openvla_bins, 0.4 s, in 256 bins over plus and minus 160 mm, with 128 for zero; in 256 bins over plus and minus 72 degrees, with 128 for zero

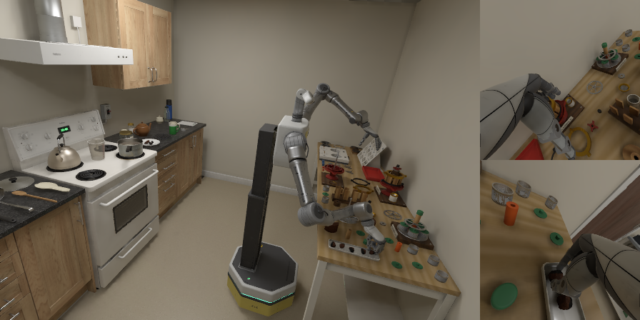R 721 490 1382, -9 92 38, 59 35 -73, 10, tips 15 32 134, 17 68 136, 7 48 75, -11 44 66. L 958 -101 1899, -9 92 37, -83 -28 48, 104, tips 9 10 133, 25 -112 135, 7 -113 135, -11 -113 131. Base. Camera 1772, 9 -92 -37

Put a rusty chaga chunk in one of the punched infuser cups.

137 109 121 128 125 127 0 128 128 128 128 128 128 128 128 128 128 128 128 128 128 128 128 128 128 255 128 128 128 128 128 128 128 128 128 128 128 128 128 128 128
